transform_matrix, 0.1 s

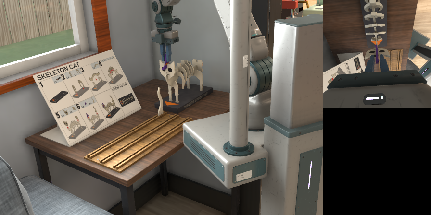R 558 106 996, 0 0 -100, -86 -51 0, 15. Base. Camera -898 685 1430, 86 -32 -39, -37 -93 -7
matrix: 0.510 -0.860 -0.003 0.558 -0.860 -0.510 -0.004 0.106 0.002 0.005 -1.000 0.996; gripper: 0.015
base: 0.000 0.000 0.000

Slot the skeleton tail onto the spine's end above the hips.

matrix: 0.510 -0.860 -0.003 0.558 -0.860 -0.510 -0.004 0.106 0.001 0.005 -1.000 1.003; gripper: 0.020
